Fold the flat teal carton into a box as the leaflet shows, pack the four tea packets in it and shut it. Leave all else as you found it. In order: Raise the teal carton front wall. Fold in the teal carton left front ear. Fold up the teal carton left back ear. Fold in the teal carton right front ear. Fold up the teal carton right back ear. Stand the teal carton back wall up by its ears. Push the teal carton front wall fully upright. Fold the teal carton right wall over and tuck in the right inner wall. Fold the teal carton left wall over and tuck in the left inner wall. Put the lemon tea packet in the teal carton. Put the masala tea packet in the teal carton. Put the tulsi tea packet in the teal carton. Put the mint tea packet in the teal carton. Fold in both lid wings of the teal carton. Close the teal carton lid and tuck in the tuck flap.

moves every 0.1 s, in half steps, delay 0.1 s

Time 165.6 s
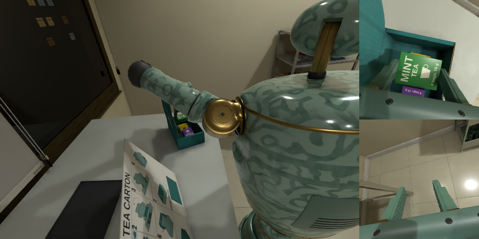C533 R630628459487575564599517500050e668638384 L487634463482591537596507529074e460544396

L499522496
L501542496
L501554496
L501552498
L502542499
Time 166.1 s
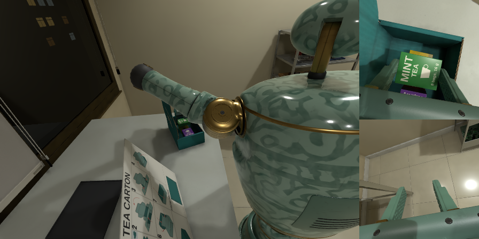C533 R630628459487575564599517500050e668638384 L487643462482591537596507529074e460547398

L500530500
L499516498
L499506498
hold
hold
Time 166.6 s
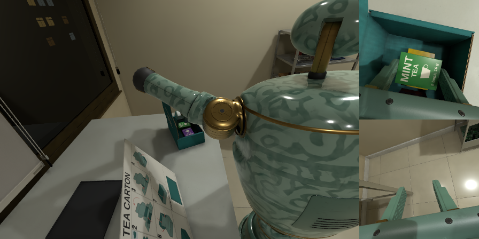C533 R630628459487575564599517500050e668638384 L487648463482591537596507529074e461551401

L499502498500500500509
hold
hold
hold
L501488498
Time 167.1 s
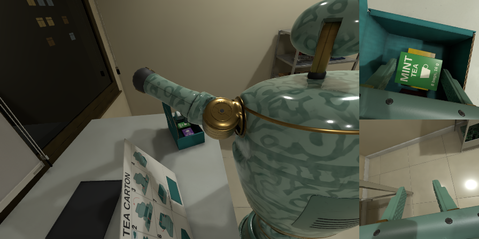C533 R630628459487575564599517500050e668639384 L487649463483591537596507529083e461551401

L505450496498502501500
L515416494498508499500
L539406484493522496500
L564418471488534495500
L579430465486542494500
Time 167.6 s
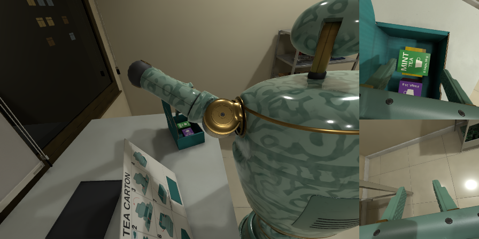C533 R630628459487575565599517500050e668638384 L493633460488593536598506518083e460543396

L587436462483546492500e508468485
L589436462483548492500
L581442462486544494500
L552464477490528495500
L520488490
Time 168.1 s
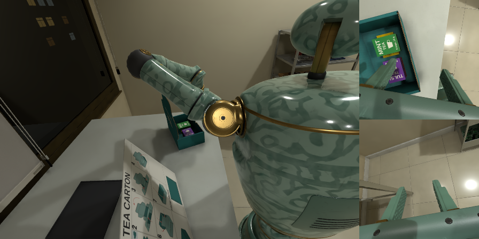C533 R630628459487575564599517500050e668639384 L512618451503596526598502482083e463534392

hold
hold
hold
B501498503
B502495509
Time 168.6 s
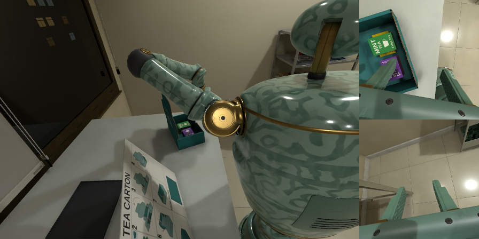C533 R630628459487575564599517500050e668639384 L514617450506597524597500477083e463534392

B504491515
B506487521
B508483527
B510480533
B511476539
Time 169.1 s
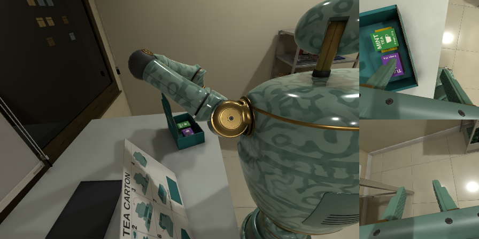C533 R628628465482575563598517507050e670639391 L513617448504597524599500485083e465534387

B513473545
B515470550
B517468554
B518465559
B519462564
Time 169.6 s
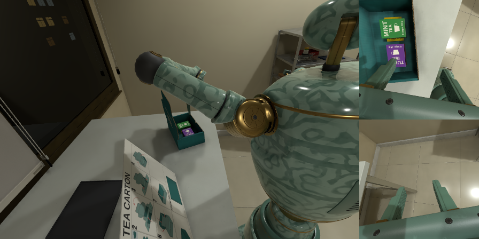C533 R620628480471575559595517524050e674639413 L510617442500597524600500502083e473534375

B521459568
B522457572
B523456575
B524454578
B526452581
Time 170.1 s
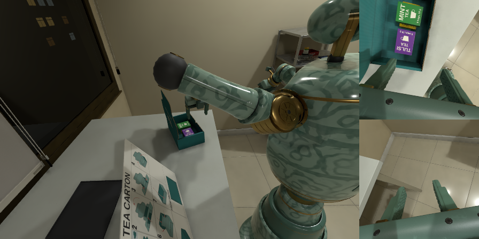C533 R604628498457575550586517548050e674639446 L507617433494597523596500528083e489534359

B527450584
B527450585
B527449587
B528448588
B528448589
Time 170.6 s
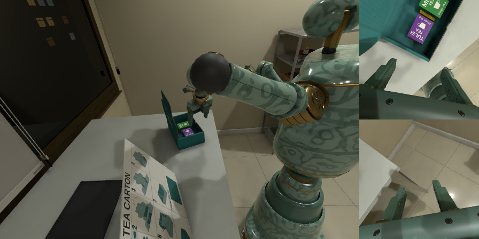C533 R580628513444575534567517572050e662639485 L507617422487597520583500556083e512534346

B528448589
B528448588
B528448588
B528449587
B527449586
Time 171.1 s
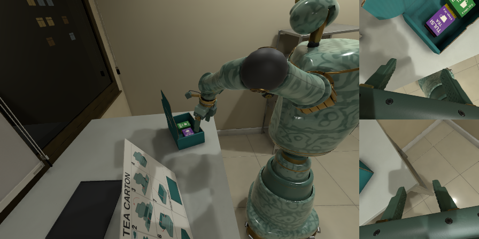C533 R551628520436575515541517590050e638639520 L511617410481597515561500579083e540534340

B526450583
B526452581
B525454579
B524455576
B522457573
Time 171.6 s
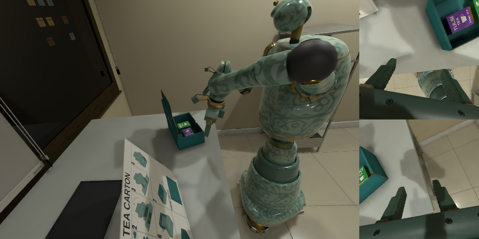C533 R523628518434575495512517598050e606639544 L518617402477597509535500594083e566534343

B521459569
B520462564
B518464559
B516467555
B515470550
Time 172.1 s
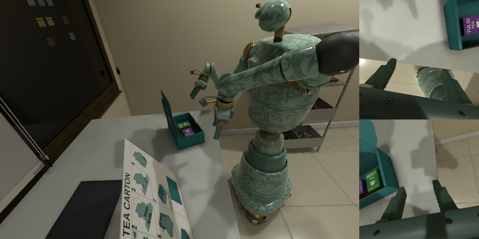C533 R502628511438575480489517598050e576639556 L524617397476597503512500599083e586534351

L502498499 B514473545
B512476539
B509480534
B507483528
B506487522
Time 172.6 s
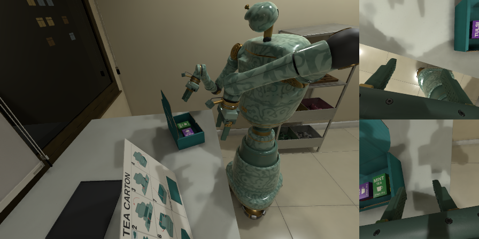C533 R490628504441575471475517595050e555639559 L529617394476597500497500600083e598534359

B505490516
B503494509
hold
hold
hold
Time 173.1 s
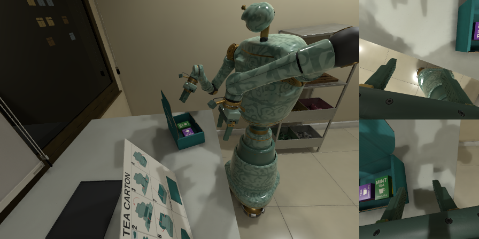C533 R487628502442575468471517594050e549639560 L530617394476597499493500600083e601534362

hold
hold
hold
hold
hold
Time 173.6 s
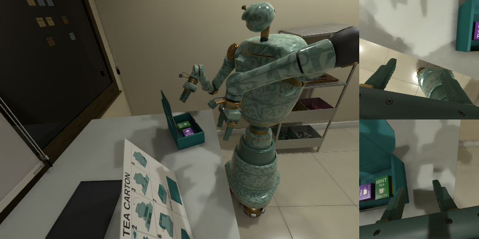C533 R487628502442575468471517594050e549639560 L531617394476597499493500600083e601534362

L502500501502500499500
L505498503504500501500
L507498504508498500500e512496499
L510496507513496500500e517490501
L514494511519496501500e525492499
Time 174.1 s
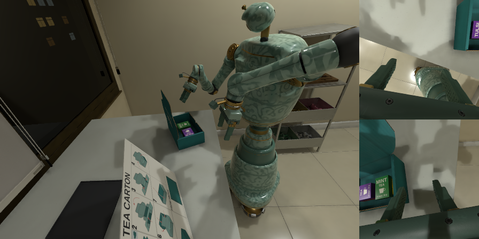C533 R487628502442575468471517594050e549639560 L532617394476597503492495600083e602534361

L515490515524494503500e532494495
L515488516529490506500e536496496
L512482519532488509500e542498494
L506476519537486512500e546500495
L499468517540482517500e551502496
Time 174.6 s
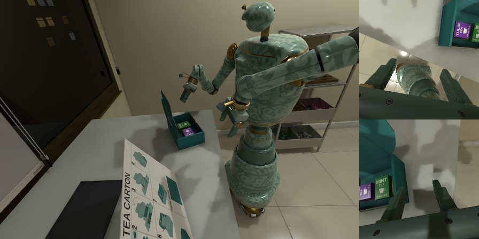C533 R487628502442575468471517594050e549639560 L535613399470592524486470594083e611532361

L491462513542476521500e555506495
L485456506543470525500e556512492
L479450493544466529500e557516494
L475448480544460529500e557520494
L473450464542454529500e557526494
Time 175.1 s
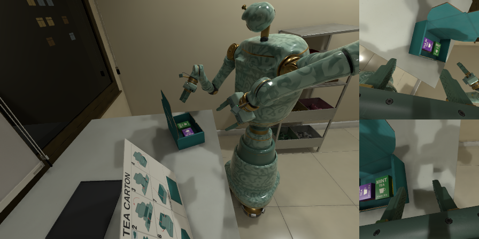C533 R487628502442575468471517594050e549639560 L531602400443568545476433570083e625534359

L473454450539448528500e554532493
L479464433536442525500e550538494
L486480423534440517500
L495500418532438509500
L501514416526440505500e533550491
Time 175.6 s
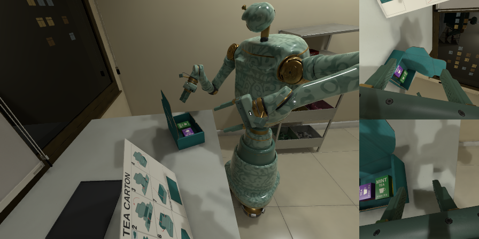C533 R487628502442575468471517594050e549639560 L526594386414542531469411533083e639543357

L502520420518444503500e530562487
L498520428506452498500e512572484
L488512439492462494500e495578483
L482510459482474487500e482576480
L482516482479486479500e465574481
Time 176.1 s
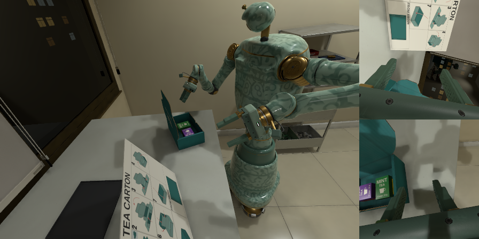C533 R488628502442575468471517594050e549638560 L524598365408539491461408507083e644559354

L483518505479498471500
L484518525478510467500
L490518538477520465500
L495514547477526465500e443530491
L498508551478530467500e444516493
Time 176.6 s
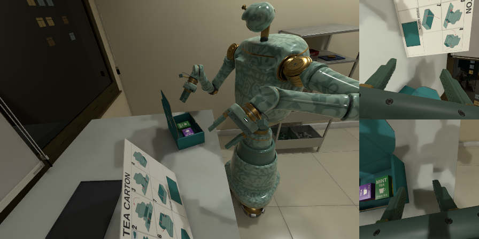C533 R487628502442575468471517594050e549639560 L520602370421559486440425527083e632574350

L500502550479532471500e447510497
L503502547480532475500e452504499
L505498540481530478500e462500499
L506496534485528484500e470498498
L505496526490522486500
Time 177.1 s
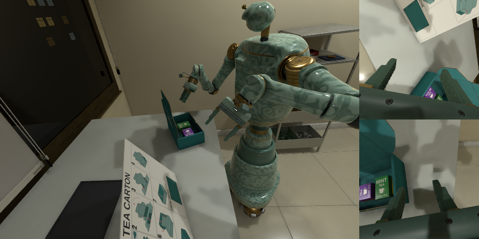C533 R488628502442575468471517594050e549638560 L520603382433574493436448557083e619577349

L503496516493514492500
L502498508496506495500
L503498503498502499500
hold
hold
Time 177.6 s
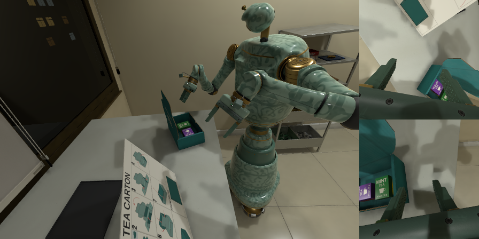C533 R487628502442575468471517594050e548639559 L521603385437578495439455566083e615576349

R489478497488522479495 L476508509521488488462
R477456492475544457500e415440485 L451516518544476473500
R465446487470554448500e385390533 L436518523553470466500
R466448491472556446500e392372558 L437518527553470466500
R471446494471558444500 L442514529551470468500
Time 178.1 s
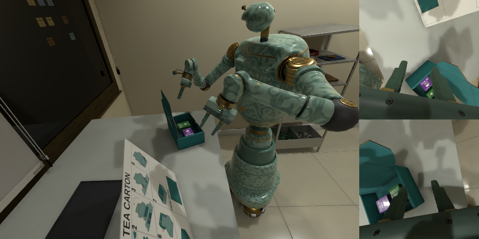C533 R482620500456585470507536593045e534628560 L511606388453588511422453540045e603577351

R472446489471558444500 L443512527551470468500
R463450480476556445500 L440510524553470468500
R452456472479556443500 L438512524553470466500
R443464462487556441500 L436510525551470467500
R439472453492556442500e461420422 L438508524549470469500
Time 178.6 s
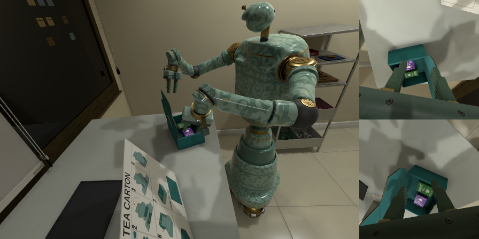C533 R472607495485593466569535564045e516601561 L495609396474586544404472498045e582579359

R440478453498550449500e471426413 L445506520544472473500
R448484457500542456500 L453504518539476476500
R456486463500534463500 L461502516532480480500
R474492476500520477500 L476500509519488488500
R491498490500508494500
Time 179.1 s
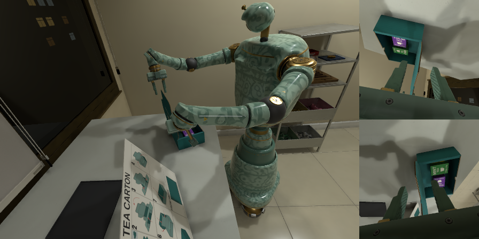C533 R458602484512593464595499530045e509581540 L482611401481571568404501472045e566580372

R500502500
L502498501
R501500502500500500500
hold
R503508497500500500472 L500506506500498500472
